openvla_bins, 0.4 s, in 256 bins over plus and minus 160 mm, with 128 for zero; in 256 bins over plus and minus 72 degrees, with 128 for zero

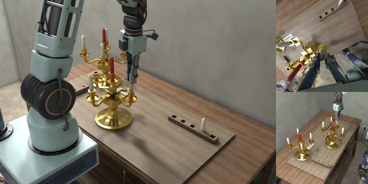R -25 -57 1144, -5 84 55, 52 49 -70, 15. Base. Camera 1613, 1 -86 -51

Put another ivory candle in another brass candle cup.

128 131 130 128 128 128 13 128 128 128
